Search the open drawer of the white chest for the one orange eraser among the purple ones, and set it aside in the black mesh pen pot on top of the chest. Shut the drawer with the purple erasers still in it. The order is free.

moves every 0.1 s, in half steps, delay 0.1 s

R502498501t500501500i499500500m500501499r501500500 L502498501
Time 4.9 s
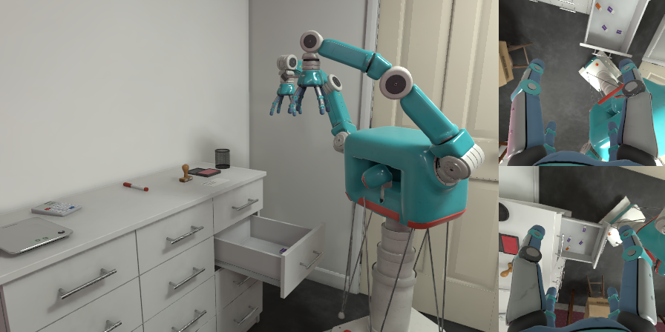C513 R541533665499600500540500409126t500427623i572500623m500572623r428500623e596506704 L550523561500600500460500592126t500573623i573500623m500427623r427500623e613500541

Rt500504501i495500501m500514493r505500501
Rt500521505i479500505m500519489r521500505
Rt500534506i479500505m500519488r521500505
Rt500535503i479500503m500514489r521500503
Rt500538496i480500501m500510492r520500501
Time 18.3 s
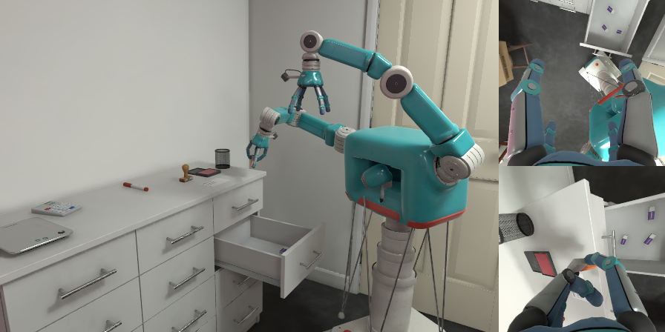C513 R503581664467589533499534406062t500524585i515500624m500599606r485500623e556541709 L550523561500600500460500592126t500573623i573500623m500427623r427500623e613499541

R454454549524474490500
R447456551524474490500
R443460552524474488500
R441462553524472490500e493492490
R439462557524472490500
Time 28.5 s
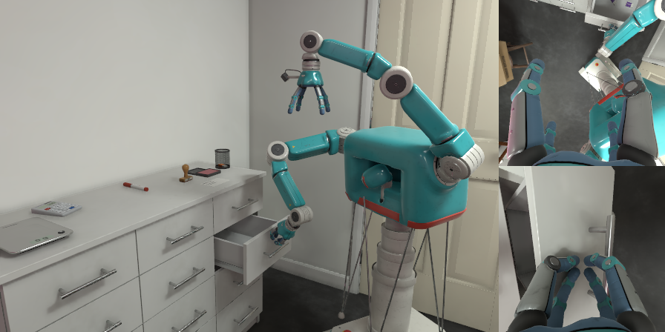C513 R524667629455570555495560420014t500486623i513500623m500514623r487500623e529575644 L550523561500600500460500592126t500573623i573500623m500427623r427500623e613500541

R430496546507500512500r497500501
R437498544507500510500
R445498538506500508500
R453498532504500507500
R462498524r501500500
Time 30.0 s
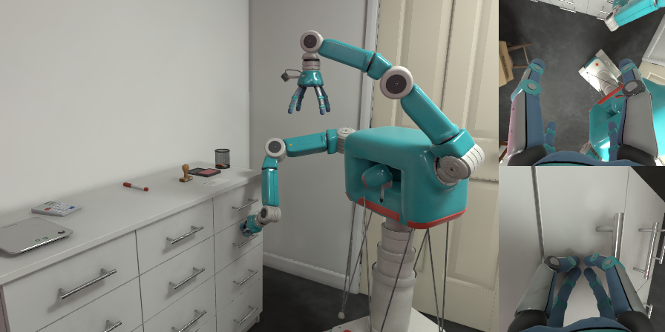C513 R493666649447559561487565425013t500488622i513500623m500514623r490500621e529575656 L550523560500600500460500592126t500573623i573500623m500427623r427500623e613500541

Rr494500502
Rt500496502r492500503
R489498509r491500504
R491498508t500495502r490500504
R505498497t500494503r489500505
R523496486r488500505
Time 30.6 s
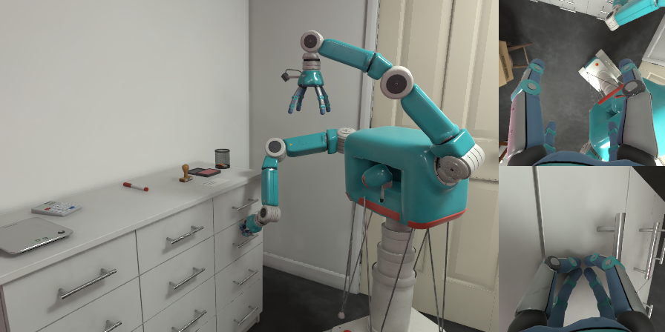C513 R493666649447559561487566426013t500487623i513500623m500514623r489500622e529575656 L550523561500600500460500592126t500573623i573500623m500427623r427500623e613500541

R544492471r489500504
R554486466t500501499r499500500
R536488477t500502499r504500498
Rt500502499r506500498
hold
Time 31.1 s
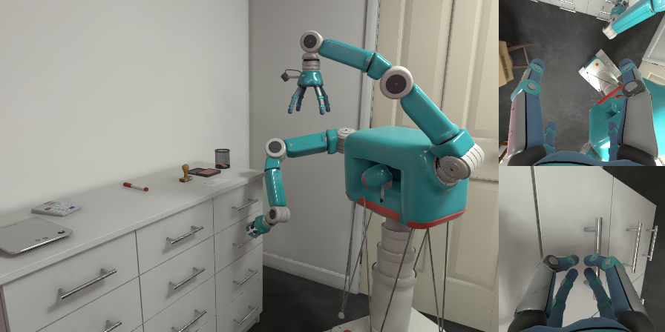C513 R502665643447559561487565425015t500485623i513500623m500514623r484500624e529575653 L550523561500600500460500592126t500573623i573500623m500427623r427500623e613500541

R502498501
R507496498t500496500i505500500m500505500r496500500
R525488485t500488500i513500500m500513500r487500500
R544478471t500480500i521500500m500521500r479500500
R556472464t500475500i526500500m500526500r475500500e500490471
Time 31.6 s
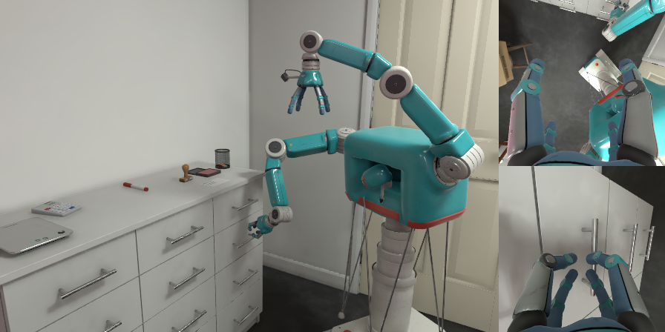C513 R507663640447559561487565425036t500474623i524500623m500524623r476500623e529575651 L550523561500600500460500592126t500573623i573500623m500427623r427500623e613500541

R561470464t500474500i528500500m500528500r472500500
R551474467t500474500i528500500m500528500r472500500
R541482474t500473500i529500500m500528500r471500500
R523488486t500480500i524500499m500524499r476500499
R507494496i515500499
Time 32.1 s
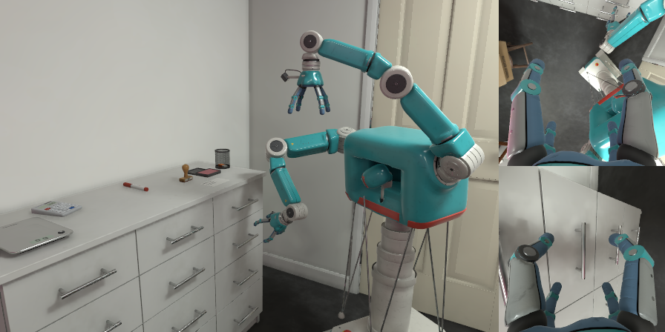C513 R519658632447559561487565425119t500433624i566500624m500566624r433500624e529573645 L550523560500600500460500592126t500573623i573500623m500427623r427500623e613499541

Rt500494499
hold
hold
hold
hold
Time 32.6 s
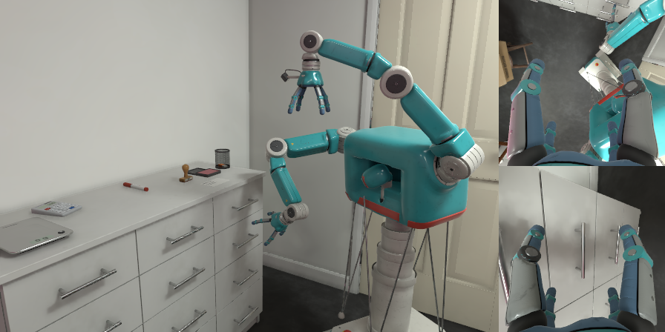C513 R519658632447559561487565425126t500427623i573500623m500573623r427500623e529573645 L550523561500600500460500592126t500573623i573500623m500427623r427500623e613499541

hold
hold
hold
hold
hold
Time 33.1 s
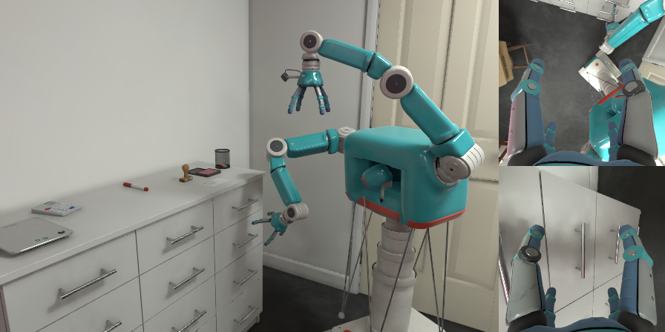C513 R519658632447559561487565425126t500427623i573500623m500573623r427500623e529573645 L550523561500600500460500592126t500573623i573500623m500427623r427500623e613499541

hold
hold
hold
hold
hold
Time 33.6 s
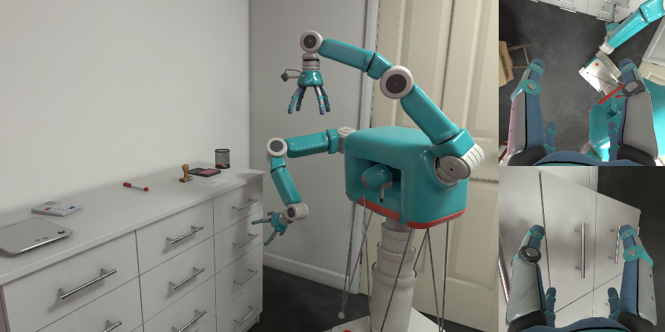C513 R519658632447559561487565425126t500427623i573500623m500573623r427500623e529573645 L550523561500600500460500592126t500573623i573500623m500427623r427500623e613499541

done
